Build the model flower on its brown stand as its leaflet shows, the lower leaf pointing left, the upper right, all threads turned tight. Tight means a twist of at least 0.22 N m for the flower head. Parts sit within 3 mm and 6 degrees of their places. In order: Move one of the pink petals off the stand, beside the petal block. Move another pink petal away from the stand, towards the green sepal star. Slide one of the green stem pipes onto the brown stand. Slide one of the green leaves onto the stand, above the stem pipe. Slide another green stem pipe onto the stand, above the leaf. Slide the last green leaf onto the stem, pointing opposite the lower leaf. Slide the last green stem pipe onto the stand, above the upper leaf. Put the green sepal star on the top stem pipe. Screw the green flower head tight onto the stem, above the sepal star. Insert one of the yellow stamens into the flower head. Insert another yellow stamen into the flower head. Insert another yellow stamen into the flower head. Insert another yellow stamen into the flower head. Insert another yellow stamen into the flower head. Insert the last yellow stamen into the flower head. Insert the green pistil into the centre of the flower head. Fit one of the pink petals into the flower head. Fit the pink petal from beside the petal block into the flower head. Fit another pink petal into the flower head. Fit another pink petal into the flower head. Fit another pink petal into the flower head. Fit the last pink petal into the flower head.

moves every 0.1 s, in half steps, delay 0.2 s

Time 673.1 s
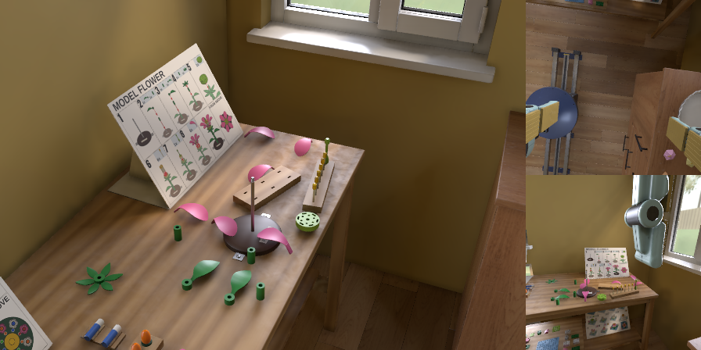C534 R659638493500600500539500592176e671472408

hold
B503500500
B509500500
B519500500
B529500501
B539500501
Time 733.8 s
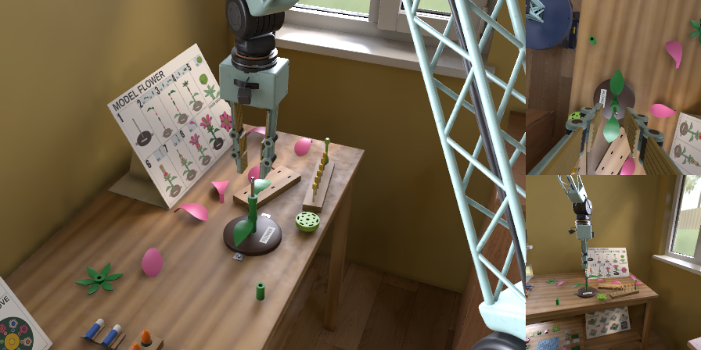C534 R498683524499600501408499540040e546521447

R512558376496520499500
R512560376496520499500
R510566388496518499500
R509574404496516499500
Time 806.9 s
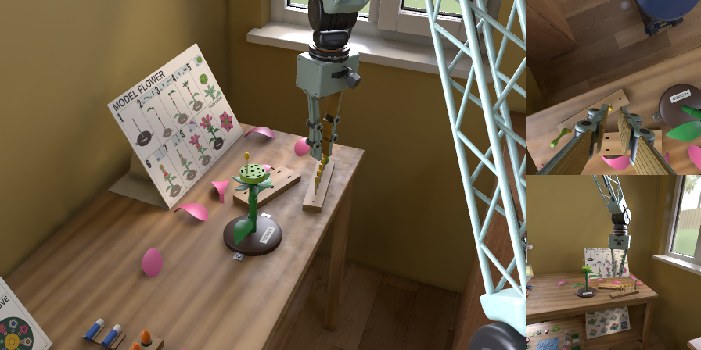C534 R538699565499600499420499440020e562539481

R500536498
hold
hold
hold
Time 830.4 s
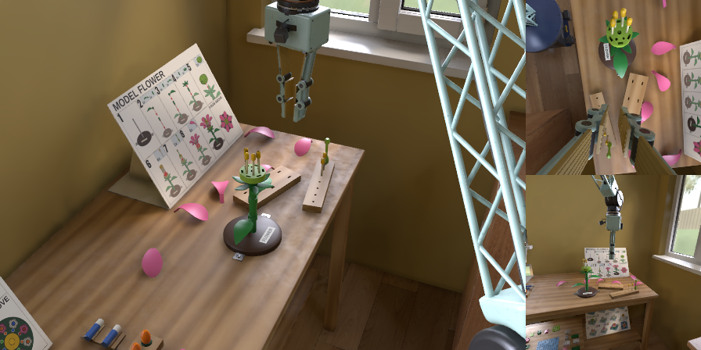C534 R524671570500600498426501568020e558533472

R555570562504536499500
R545578550504528499500
R531582537504520499500
R523586527504516499500
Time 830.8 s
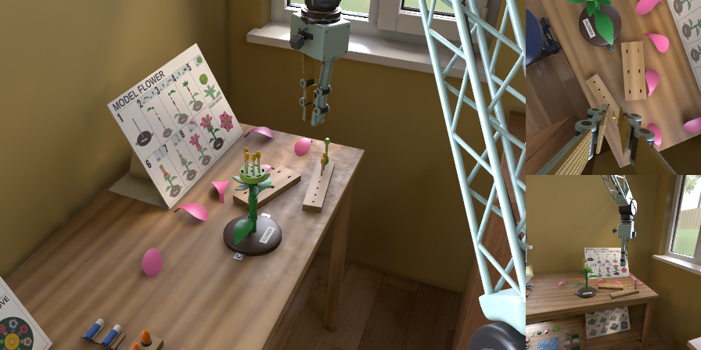C534 R536684583499600498446501584020e563542485

R517584518502510498500
R512580511504506499500
R505574507
R502560502
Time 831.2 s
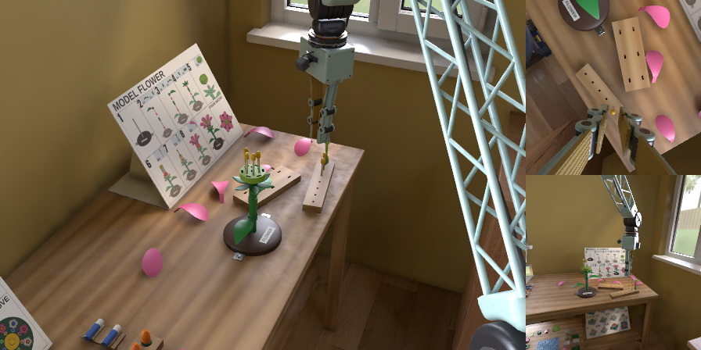C534 R540701588500600499454501589020e563551493

R500536500502500498500
hold
hold
hold
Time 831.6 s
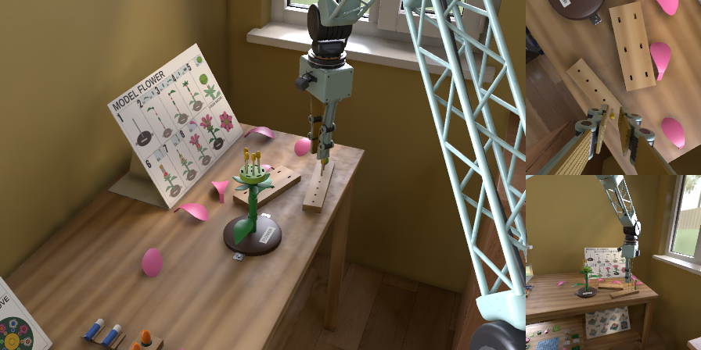C534 R540709588500600500454500589020e562554496

R498520500
R498536500
R500536500
R500516500
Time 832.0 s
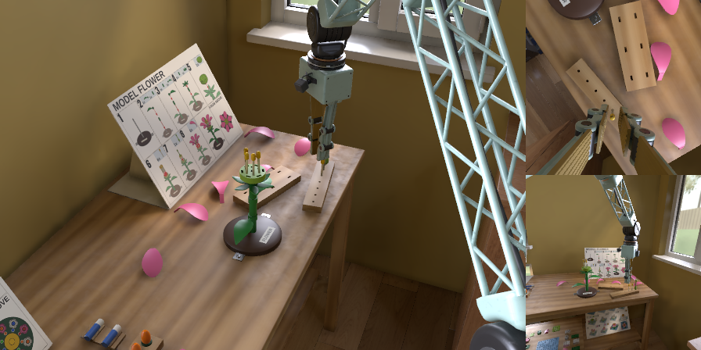C534 R540711588500600500454500589020e562554496

R500502500
R500502500500500500480
R500500500
hold
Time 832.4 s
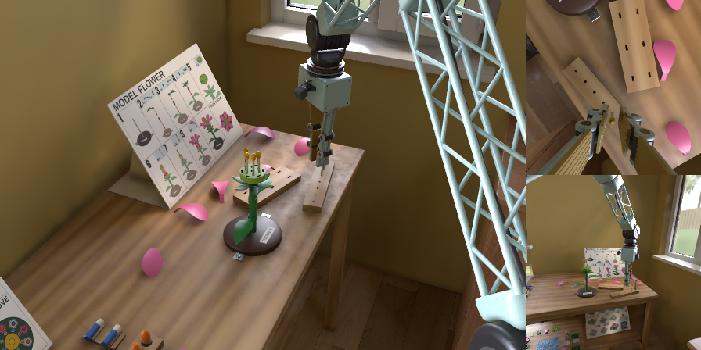C534 R540715588500600500454500589020e561557498

hold
hold
hold
hold
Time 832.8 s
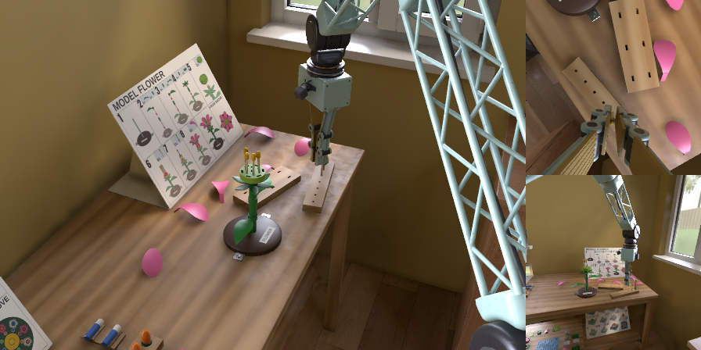C534 R540715588500600500454500589008e561557498

hold
R500486500
R500468500
R500444498500502500500
R495436495500508500500
R480436480498534500500
R463446462498560500500
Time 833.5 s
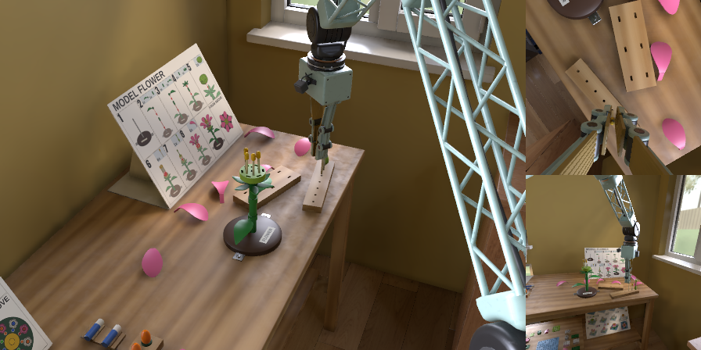C534 R540707587500600501455500589008e562552494

R452454452498576500500
R450452451498578500500
R452452454498576500500
R454452452496576501500
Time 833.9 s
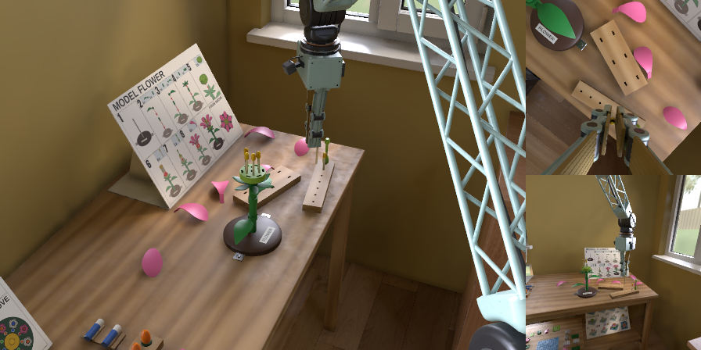C534 R532696580500600501497499600008e559543485

R452454452498576502500
R452454452498576502500
R452452452498576502500
R454452452496576501500
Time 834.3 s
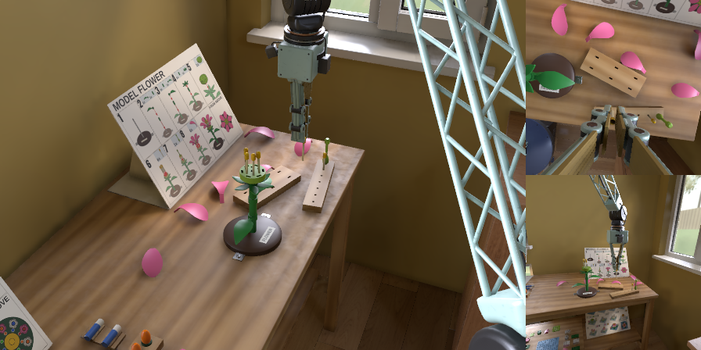C534 R522686570500600501549499587008e555536475

R452452452496576501500
R452452454496576499500
R452452454498576500500
R452452452498576500500
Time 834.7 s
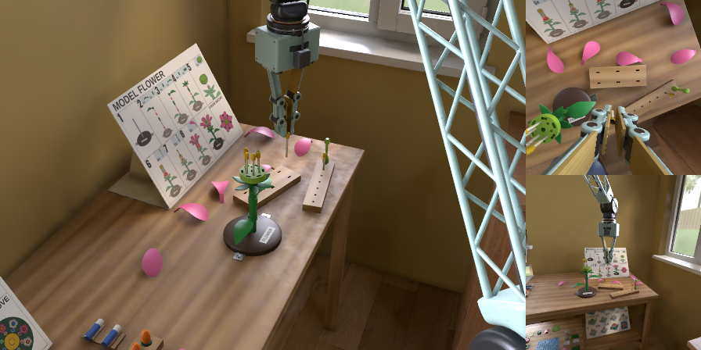C534 R514678561500600501584499554008e553532468

R452454452498576502500
R454460446498576502500
R457472440498576502500
R469496441498558502500
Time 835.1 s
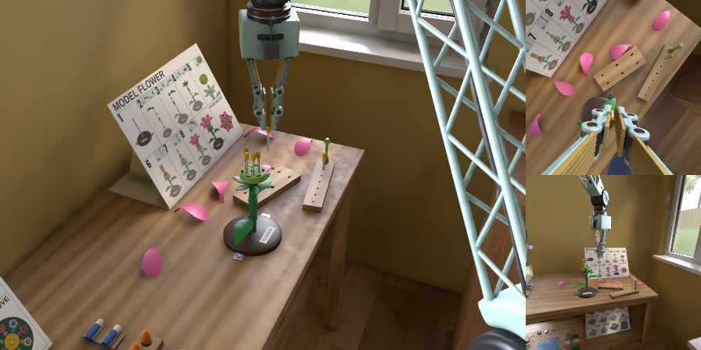C534 R503667550501600501600499495008e549525456

R484522448498532502500
R497530465498512502500
hold
hold
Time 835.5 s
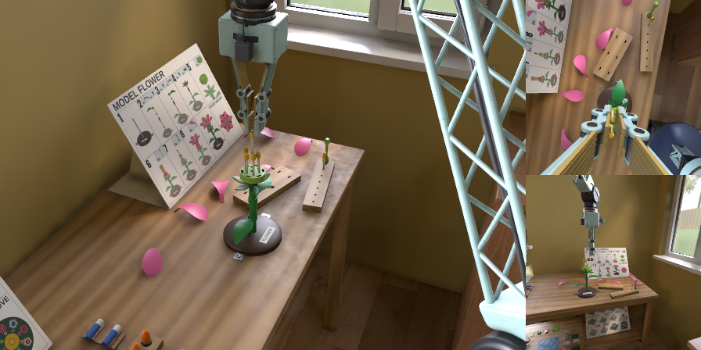C534 R498666540501600500592499462008e548523451

hold
R500502500498500500500
hold
R500504498
